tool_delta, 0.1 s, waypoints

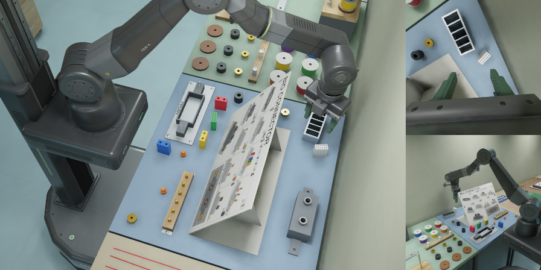R 322 1037 740, 0 100 1, 74 0 -67, 63. Base. Camera 1188, 0 83 56, 100 0 0

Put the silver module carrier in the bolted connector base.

R522491524500500490500 B500500499
